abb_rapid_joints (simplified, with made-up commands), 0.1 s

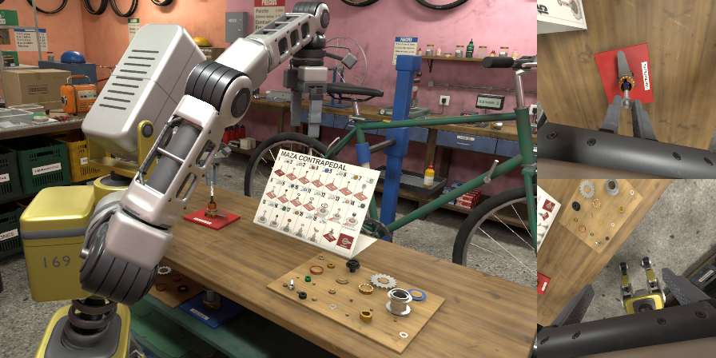R joints 150 -12 -132 39 -15 111 -138, 403 26 497, 0 0 -100, 0 -100 0, 110. L joints 97 89 -91 49 -94 95 -110, 285 718 156, 0 0 -100, -94 -33 0, 19. Torso joints 406. Base. Camera 121 -815 661, 23 92 -31, 97 -23 3
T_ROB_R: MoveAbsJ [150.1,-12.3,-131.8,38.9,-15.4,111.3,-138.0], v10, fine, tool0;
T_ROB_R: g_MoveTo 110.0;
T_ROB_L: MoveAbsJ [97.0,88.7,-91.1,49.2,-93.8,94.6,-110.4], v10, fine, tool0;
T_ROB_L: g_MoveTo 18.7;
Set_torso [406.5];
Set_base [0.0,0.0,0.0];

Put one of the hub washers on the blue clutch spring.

T_ROB_R: MoveAbsJ [150.1,-12.3,-131.8,38.8,-15.5,111.3,-138.0], v10, fine, tool0;
T_ROB_L: MoveAbsJ [92.7,89.0,-93.7,49.6,-89.4,89.3,-110.1], v200, fine, tool0;
T_ROB_L: g_MoveTo 0.0;
Set_base [0.0,-0.1,0.0];
